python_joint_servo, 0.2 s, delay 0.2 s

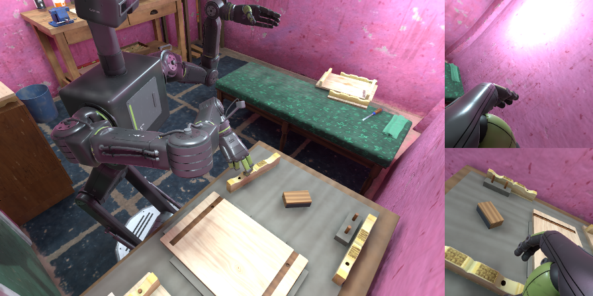R joints 100 3 -105 111 -114 99 -33, 411 35 126, 10 13 -99, 81 -59 1, 61, tips 15 9 125, 24 85 125, 6 85 125, -10 40 66, -22 39 60. L joints 21 54 57 122 74 -88 89, 370 460 474, 77 -63 -9, -63 -77 3, 96, tips 15 12 123, 21 -106 124, 4 -106 125, -13 -107 122, -28 -104 102. Torso joints 441. Base. Camera 545 -572 797, -23 69 -69, 95 32 1
right.servo_j([1.750, 0.055, -1.834, 1.934, -1.991, 1.720, -0.572])
right.gripper.move(0.061)
right.move_thumb(0.015, 0.009, 0.125)
right.move_index(0.024, 0.085, 0.125)
right.move_middle(0.006, 0.085, 0.125)
right.move_ring(-0.010, 0.040, 0.066)
right.move_little(-0.022, 0.039, 0.060)
left.servo_j([0.361, 0.939, 0.998, 2.137, 1.285, -1.544, 1.553])
left.gripper.move(0.096)
left.move_thumb(0.015, 0.012, 0.123)
left.move_index(0.021, -0.106, 0.124)
left.move_middle(0.004, -0.106, 0.125)
left.move_ring(-0.013, -0.107, 0.122)
left.move_little(-0.028, -0.104, 0.102)
torso.move(0.441)
base.move(0.000, 0.000, 0.000)

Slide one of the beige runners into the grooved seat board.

right.servo_j([1.737, 0.047, -1.847, 1.946, -1.997, 1.716, -0.569])
right.gripper.move(0.059)
right.move_thumb(0.015, 0.011, 0.125)
right.move_index(0.024, 0.083, 0.125)
right.move_middle(0.006, 0.083, 0.125)
right.move_little(-0.021, 0.039, 0.060)
